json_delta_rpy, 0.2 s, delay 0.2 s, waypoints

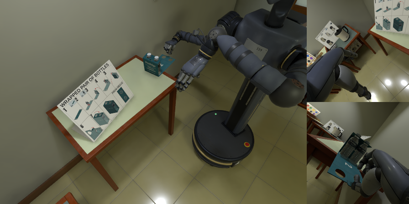R 209 -627 33, 63 27 -73, 67 28 69, 6, tips 17 31 107, 18 62 108, 6 43 74, -10 40 66, -21 39 59. L 509 -24 382, 0 0 -100, -100 0 0, 96, tips 15 12 123, 21 -106 124, 4 -106 125, -13 -107 122, -28 -104 102. Base. Camera 928 425 981, -29 -56 -78, -86 51 -5

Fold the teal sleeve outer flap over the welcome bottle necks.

{"right": {"position": {"x": -15.9, "y": -6.9, "z": -10.8}, "rotation": {"roll": -0.4, "pitch": 1.0, "yaw": 0.1}, "thumb": {"thumb_x": 0.1, "thumb_y": 0.9, "thumb_z": 0.0}, "index": {"index_x": 0.0, "index_y": -0.2, "index_z": 0.0}, "middle": {"middle_x": 0.0, "middle_y": 0.1, "middle_z": 0.2}, "ring": {"ring_x": 0.0, "ring_y": 0.0, "ring_z": 0.2}, "little": {"little_x": 0.2, "little_y": 0.2, "little_z": -0.8}}, "left": {"position": {"x": 0.5, "y": 0.1, "z": 0.8}}}
